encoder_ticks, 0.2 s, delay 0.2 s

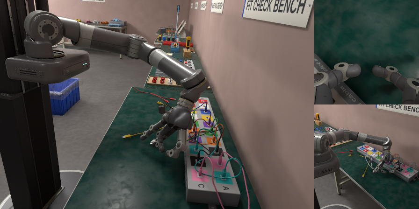R joints -50 101 -82 91 43 88 166, 577 -108 794, -24 -48 -84, -69 70 -20, 22, tips 0 -24 158, 30 124 157, 0 22 160, -30 119 162. Torso joints 786. Base. Camera 689 -799 1280, -20 90 -39, 97 24 6
1484,3200,1120,3086,2539,3054,3938,22,0,-24,158,30,124,157,0,22,160,-30,119,162,786,0,0,2048

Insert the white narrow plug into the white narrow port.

1406,3232,1111,3167,2571,3084,3907,23,0,-24,158,30,124,157,0,22,160,-30,128,155,787,0,0,2048
